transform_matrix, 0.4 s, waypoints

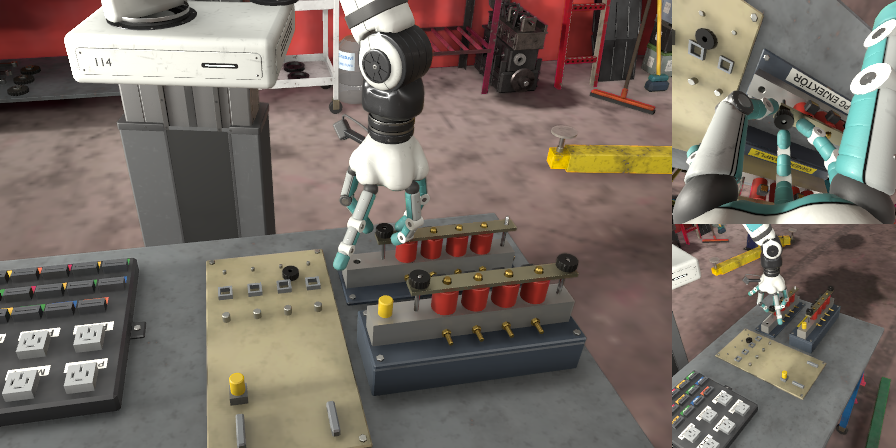R 346 396 961, 0 0 -100, 20 98 0, 33, tips 0 -24 146, 113 -37 129, 15 20 147, -15 20 146, -113 -37 129. Camera 1068 368 1477, -81 -5 -58, -6 100 1
matrix: -0.980 0.201 -0.001 0.346 0.201 0.980 0.003 0.396 0.001 0.003 -1.000 0.961; gripper: 0.033; thumb: 0.000 -0.024 0.146; index: 0.113 -0.037 0.129; middle: 0.015 0.020 0.147; ring: -0.015 0.020 0.146; little: -0.113 -0.037 0.129

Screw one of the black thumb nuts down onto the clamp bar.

matrix: -0.795 -0.607 0.001 0.345 -0.607 0.795 0.003 0.397 -0.003 0.001 -1.000 0.961; gripper: 0.034; thumb: 0.000 -0.025 0.146; index: 0.113 -0.036 0.130; middle: 0.015 0.020 0.146; ring: -0.015 0.021 0.146; little: -0.112 -0.037 0.129
